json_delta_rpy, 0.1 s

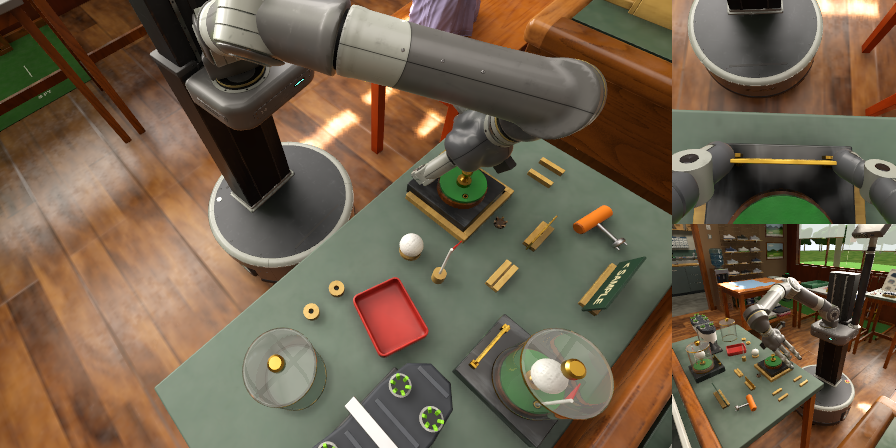R 602 49 927, -50 7 -87, 12 99 2, 71, tips 0 -48 175, 30 95 176, 0 46 178, -30 95 176. Base. Camera 787 -382 1501, -37 31 -88, 74 66 -8

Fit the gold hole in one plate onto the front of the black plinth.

{"arm": {"position": {"x": 0.1, "y": 0.0, "z": -1.1}, "grip": 0.36}}
